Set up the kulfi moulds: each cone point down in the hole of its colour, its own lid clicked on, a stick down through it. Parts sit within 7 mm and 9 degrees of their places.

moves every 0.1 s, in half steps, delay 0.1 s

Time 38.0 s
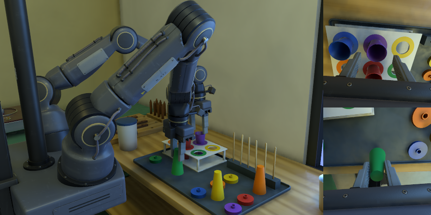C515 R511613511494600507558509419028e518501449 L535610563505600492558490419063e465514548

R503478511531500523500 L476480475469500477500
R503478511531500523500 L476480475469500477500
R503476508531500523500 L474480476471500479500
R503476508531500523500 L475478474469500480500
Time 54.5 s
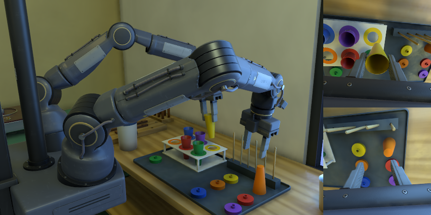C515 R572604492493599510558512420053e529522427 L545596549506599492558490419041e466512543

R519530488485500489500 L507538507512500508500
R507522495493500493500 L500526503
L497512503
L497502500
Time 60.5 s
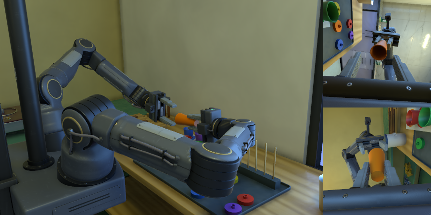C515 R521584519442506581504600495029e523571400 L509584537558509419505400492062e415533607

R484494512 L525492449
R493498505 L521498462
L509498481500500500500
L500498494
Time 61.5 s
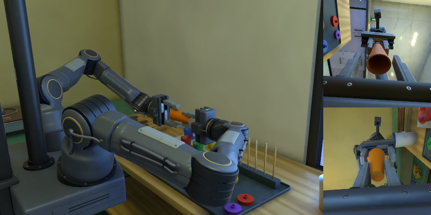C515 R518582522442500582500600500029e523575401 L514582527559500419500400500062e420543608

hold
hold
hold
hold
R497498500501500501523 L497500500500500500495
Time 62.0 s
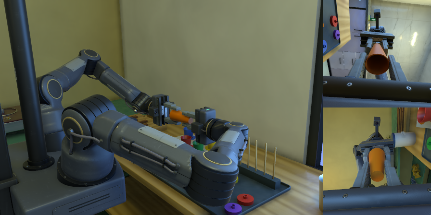C515 R518582522442501582500600500029e523575401 L514582527558500419500400500042e420543608

hold
hold
hold
hold
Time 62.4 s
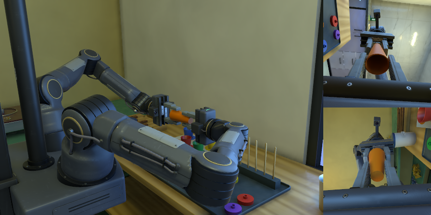C515 R518582522442500582500600500042e523575401 L514582527558500419500400500042e420543608

hold
hold
hold
R502498491 L493498507
R512498478 L485500519
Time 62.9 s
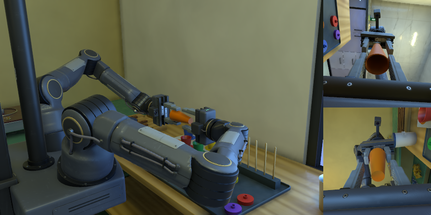C515 R518582522442500582500600500052e523576401 L514582527558500419500400500042e420543608

R523504469494500495500 L481502529509500505500
R534516469485500489500 L483506536518500513500
R534526475477498484496 L492510536526500519500
R531532487472498480500e514444508 L498512531529500521500
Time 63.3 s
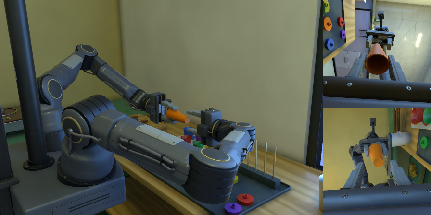C515 R523584516442506582503600495052e522571398 L511583533558508419505400494042e417535607

R525532499469500477494e516442515 L501512528529500521500
R524534500469500477500 L501512528531500523500
R524534498469500477500 L500512530532500521500
R524532498469500477500 L500510530532500521500
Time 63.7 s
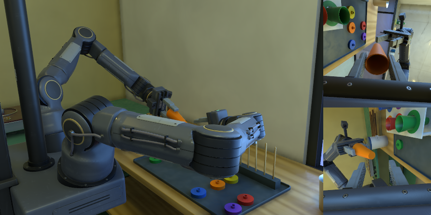C515 R530591514445532577519595473046e526558401 L511586540555535424521406472042e419517598

R525532499469500477496 L498510528531500523500
R527532497469500477500 L498510528531500523500
R525532496469500477500 L500510530529500521500
R525532496469500477500 L498510531529500521500
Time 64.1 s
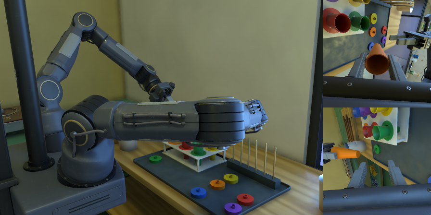C515 R536599514452558566534581453042e529545408 L512589546546561435535420451042e424503587

R527530495469500477496 L498510531532500521500
R527530495468500476500e508458545 L498508531532500521500
R527530495469500477500 L497508533531500523500
R527530495469500477500 L497508533531500523500
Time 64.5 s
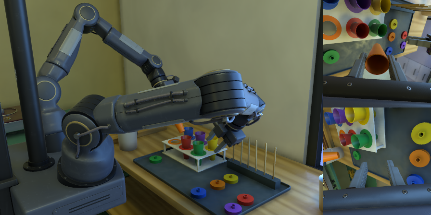C515 R542606513464579550546561436038e530534417 L512591553535580452547440435042e429496576

R528528493469502477496 L497508533531500523500
R527526495469500477500 L496506531532500521500
R527526495469500477500 L496506531531500520500
R528526493469500477500 L497506533531500523500
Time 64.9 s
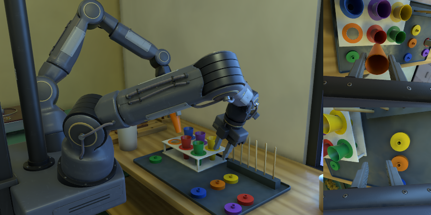C515 R549613512478593530554537424034e531527429 L512593561520594472555466424042e436493565

R528530493469500477496 L497516533531500523500
R527534495471500479500 L497530530528500520500
R521538495475500480500e508510553 L497540524523500516500
R513536495484500488500 L498540514
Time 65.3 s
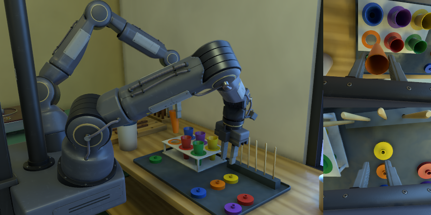C515 R555620510494600507558509419030e532524443 L512597568504600494558493419042e445495556

R506526497 L497528503504500501500
R500510500499500499500 L496512502501500501500
R497500500
hold
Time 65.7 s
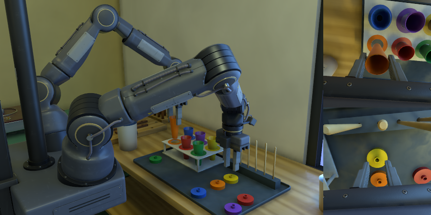C515 R557626510499600500558500419030e533526447 L512603570500600500558500419042e450498554

hold
R497510500 L497512500
R497522500 L496526499
R497528500 L497544497
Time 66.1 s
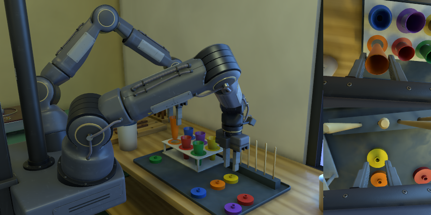C515 R557627510500600500558500419030e533527447 L511604570500600500558500419042e451498554

R497528500 L499554499
R497528500 L499552499
R499522499 L497538500
R499510499 L497526500
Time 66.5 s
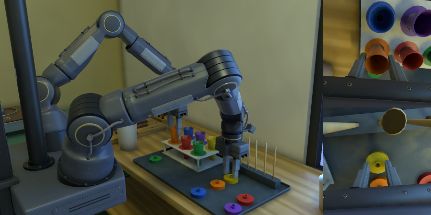C515 R557633510499600500558500419030e534530449 L512615569500600500558500419042e455503555

L497518500
R497502500499500499500 L500510500
hold
hold
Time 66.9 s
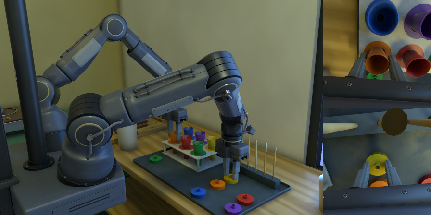C515 R557634510500600500558500419030e535531449 L511620569500600500558500419042e457506556

R497502500500500500470 L497498500500500500521
hold
hold
hold
hold
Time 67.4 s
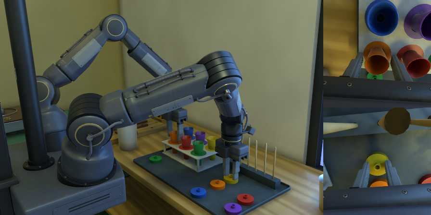C515 R557634510500600500558500419030e535531449 L511620569500600500558500419062e457506556

hold
R497502497
hold
hold
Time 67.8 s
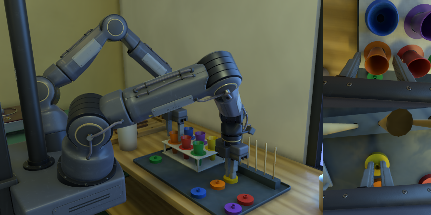C515 R557634510500600500558500419012e535531449 L511620570500600500558500419063e457506556

hold
R497488497 L497482500
R497472500 L496460502497500497503
R493446510501500499500 L486434512493500493500
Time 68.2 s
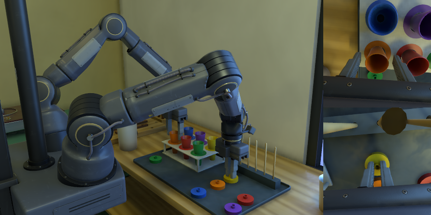C515 R557633510500600500558500419012e534530449 L511617570500600500558500419063e456505556

R491426522e487466496 L474414528485500489508
R486420542503500497500 L461414543477500484500
R483428560504500496500 L453422551472500480506
R479440576504500493500 L447426557469500477500
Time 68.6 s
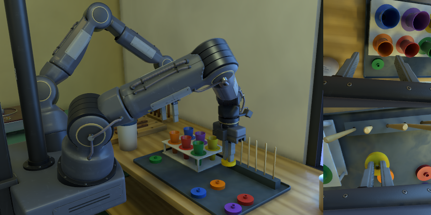C515 R556618516502600501558500419012e532523449 L506600576510599487558484420077e442496563

R476454582505500491500 L449426556469500477506
R475460586507500493500e489496553 L449426559468500479500
R477464584507500493500e489502553 L449428556468500479505
R479466582505500491500e488502554 L450434554469500477500
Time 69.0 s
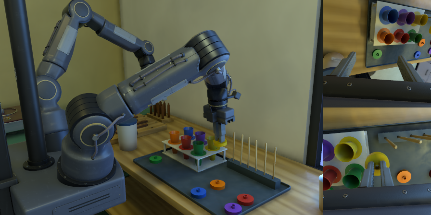C515 R551608534507600505558500418012e529519460 L495584589526590465553456427088e421492576

R479468576505500491500 L453442551471500479500
R483478557505500494500 L465470538478500482500
R490490534 L480496522487500491500
R496496513501500499500 L492506506
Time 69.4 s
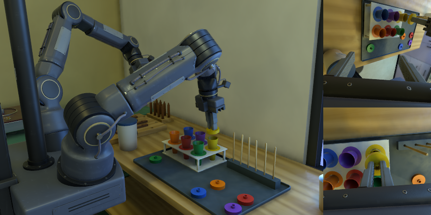C515 R547603549512599508558500419012e526519470 L486575599538577449545436437088e410494583

L499502499500500500503
L498500496500500500500
hold
R500500497
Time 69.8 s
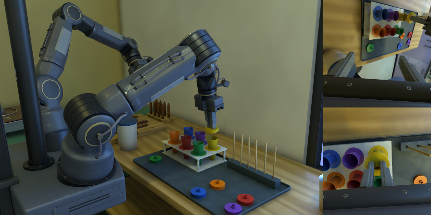C515 R547603550513599509558500419012e525519472 L485575600538576448544435438090e410495584

hold
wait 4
R501498496 L501500496
hold
L501498496
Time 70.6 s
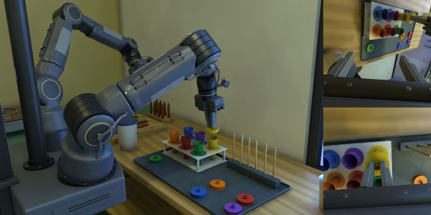C515 R547603550513599509558500419012e525519472 L486576600538576448545435438091e410495584

hold
hold
R496510496
R494524495
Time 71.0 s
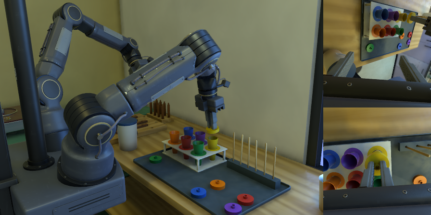C515 R547603550513599509558500419012e525519472 L486576599538576448545435438091e410495584

R493530493
R494526495
R497518497
R500510500
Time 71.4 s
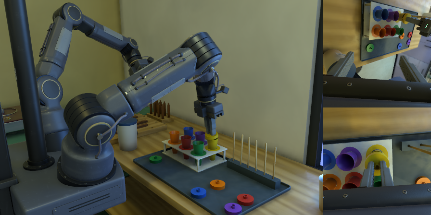C515 R546609549513599509558500419012e526521472 L486576600538576448545435438091e410495584

R506502503
R507500504499500504500
R504504501495500509500
R500510500491500513500
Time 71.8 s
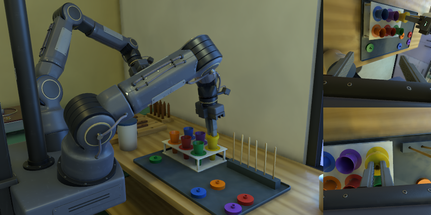C515 R547610550511599508558500419012e527523473 L486576599538576448545435438091e410495584

R500510500489500515500
R499510499489500515500
hold
hold
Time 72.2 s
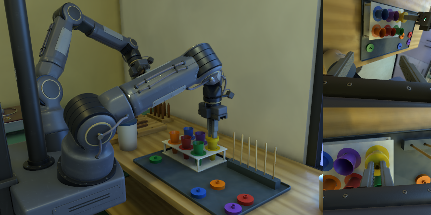C515 R547612550500600500558500418012e527528478 L486576600538576448545435438091e410495584

hold
R498512496
R498520496
R498528496
R498536496
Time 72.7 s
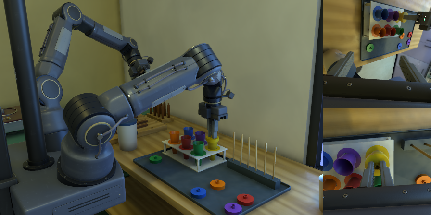C515 R547612550501600500558500419012e527529478 L486575599538576448544435438091e410495584

R498536496
R498536496
hold
hold
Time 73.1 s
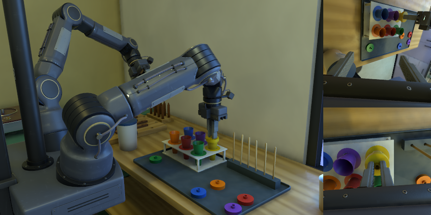C515 R547613550501600500558500418012e527529479 L486576599538576448544435438091e411496584

R497522494e507514495
R497510494
R498496496
R498484496
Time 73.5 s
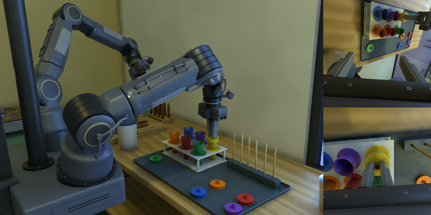C515 R547613551501600500558500419012e528530478 L486576600538576448545435438091e411496584

R497482494
hold
hold
hold
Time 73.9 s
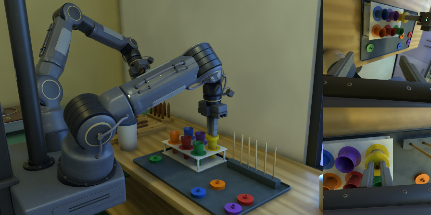C515 R547610550500600500558500419012e527528477 L486575599538576448545435438091e410495584

R500504500
R500508500
R500510500
R501508499500500500518
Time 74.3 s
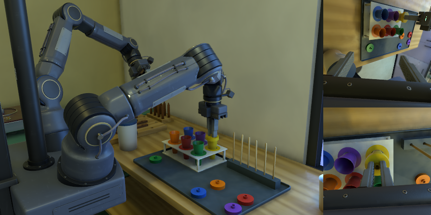C515 R547612550500600500558500419012e527529478 L486576600538576448545435438091e410495584

R500504497
hold
hold
hold
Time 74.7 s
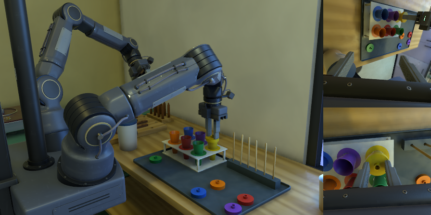C515 R547612550500600500558500419030e527529478 L486576599538576448545435438091e410495584

hold
R499498499
R499486499
R491474498
R465466500
R436468501
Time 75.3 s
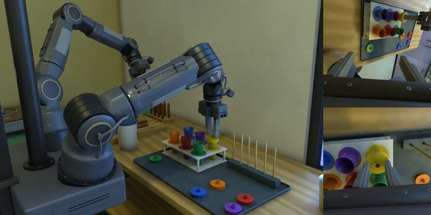C515 R547610550500600500558500418030e527528478 L486576600538576448545435438091e410495584

R417484505e489476500
R405504505
R401514504
R401514504
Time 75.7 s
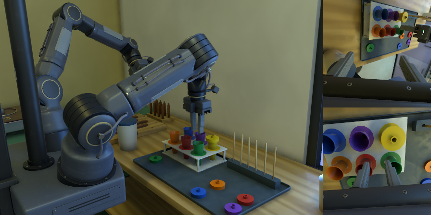C515 R530607552501600500558500419030e524521478 L486576599538576448545435438091e410495584

R404514504
R404516504e483496528
R401522504e483502533
R407530504
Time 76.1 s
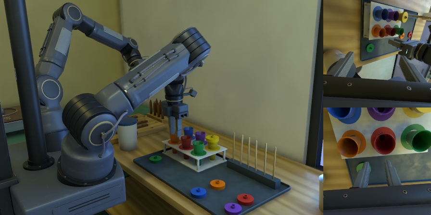C515 R509610553501600500558499418030e520518483 L486576600538576448545435438091e410495584

R427546503
R442562501
R470554500
R490536499
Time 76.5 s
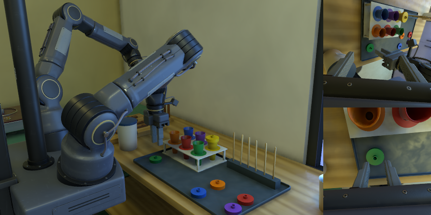C515 R492620554501600500558500418030e516521492 L486576600538576448545435438091e410495584

R499516499
R500504497 L498498496
hold
hold
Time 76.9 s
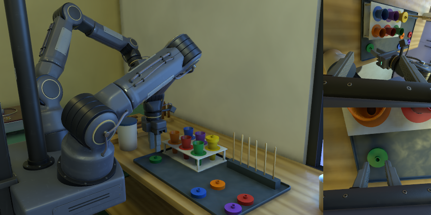C515 R491626554500600500558500418030e515523494 L486576599538576448545435438091e410495584

R500510497
R500522497
R500528497e507526507
R500530497e507526507
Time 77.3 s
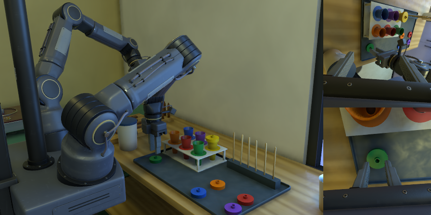C515 R491628554500600500558500419030e515525495 L486576599538576448545435438091e410495584

R500528497
R500522497
R500510497
hold
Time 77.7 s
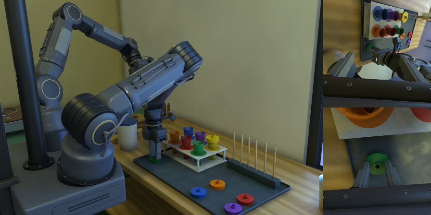C515 R491634554500600500558500419030e516529497 L486576600538576448545435438091e410495584

hold
R500500497500500500470
hold
hold
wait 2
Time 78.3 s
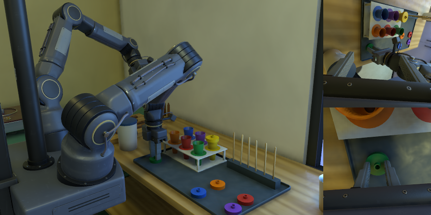C515 R491634554500600500558500419020e516529496 L486576599538576448545435438091e410495584

hold
hold
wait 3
R500486497
R500466497
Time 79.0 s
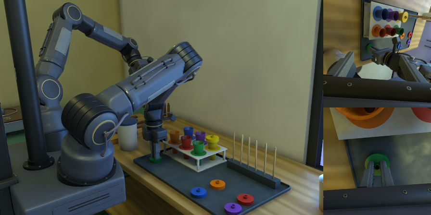C515 R491633554500600500558500418012e516528496 L486576600538576448545435438091e410495584

R503436497
R511414494
R529410486501500499500e508454453
R549416480504500496500e512458443
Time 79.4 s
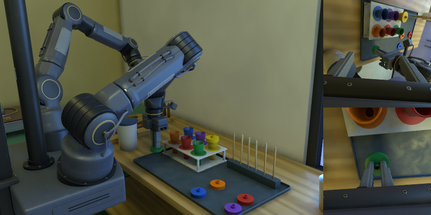C515 R493620554501600500558500419012e516521492 L486576600538576448544435438091e410495584

R570436472504500493500e516466438
R584454468504500493500
R593468466505500491500
R596476464507500490500
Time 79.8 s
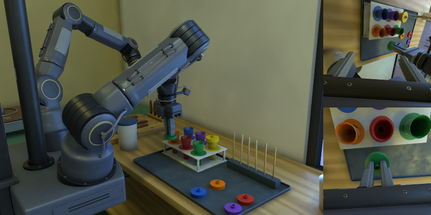C515 R509607548505600504558500419012e519513479 L486576599538576448545435438091e410495584

R593480464507500490500
R585482467507500493500
R564488475505500494500e513502463
R543494483
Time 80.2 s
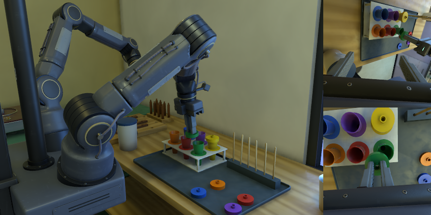C515 R528603541512599509558500419012e521510466 L486576599538576448545435438091e410495584

R518498492500500497500
hold
hold
R499500499
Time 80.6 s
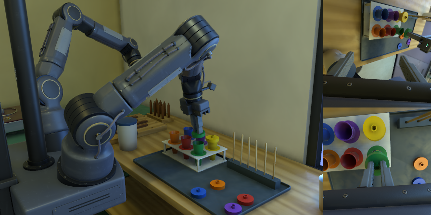C515 R532603539513599509558500419012e523510463 L486576599538576448545435438091e410495584

hold
hold
R497510497
R494524495
R494530495
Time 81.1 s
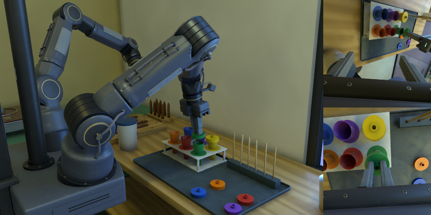C515 R532605539513599509558499419012e523511464 L486576599538576448545435438091e410495584

R494526495
R497518497
R500508500
R506504503500500503500
